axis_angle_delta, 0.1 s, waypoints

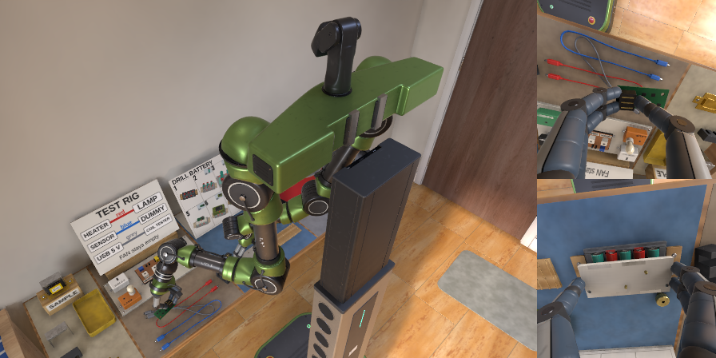R 363 53 52, 0 0 -100, 0 100 0, 116, tips 0 -67 145, 12 66 146, -12 66 146. L 330 445 149, 0 0 -100, -19 98 0, 16, tips 0 18 145, 12 -15 146, -12 -15 145. Base. Camera -474 640 1409, 57 -48 -67, -66 -75 -2

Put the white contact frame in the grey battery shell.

right position: 0.0 0.0 -0.8; gripper: 10.1; thumb: 0.0 2.4 0.3; index: 0.0 -2.2 0.3; middle: 0.0 -2.1 0.3
left position: 0.0 -0.1 0.0; rotation: 0.11 0.46 -0.88 0.4; gripper: 0.2; thumb: 0.0 -1.9 -0.8; index: 0.0 1.6 -0.6; middle: 0.0 1.5 -0.6
base: 0.0 0.1 0.0
